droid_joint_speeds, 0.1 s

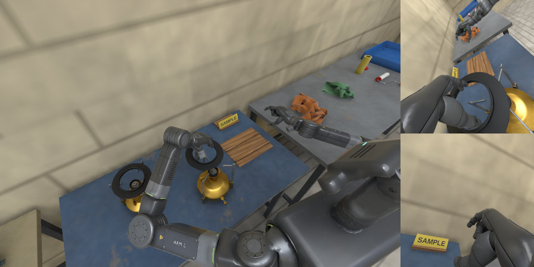R joints 36 63 -44 116 2 -36 88, 558 -260 213, 65 32 -69, 76 -16 63, 46, tips 15 5 124, 15 88 126, 6 44 74, -10 41 66, -22 39 59. L joints 66 50 -42 106 91 -84 -17, 448 184 265, 4 -1 -100, -41 91 -2, 77, tips 18 -12 128, 24 -105 125, 6 -103 126, -10 -40 66, -21 -39 60. Torso joints 361. Base. Camera -21 355 939, 64 -23 -74, -39 -92 -5

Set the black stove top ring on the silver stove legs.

[0.00, 0.00, 0.00, 0.00, 0.00, 0.00, 0.00, 0.53, 0.000, 0.000, 0.000, 0.000, 0.000, 0.000, 0.000, 0.000, 0.000, 0.000, 0.000, 0.000, 0.000, 0.000, 0.000, -0.12, 0.04, 0.01, 0.29, 0.09, 0.00, -0.44, 0.00, 0.000, 0.000, 0.000, 0.000, 0.000, 0.000, 0.000, 0.000, 0.000, 0.000, 0.000, 0.000, 0.000, 0.000, 0.000, 0.000, 0.000, 0.000, 0.00]
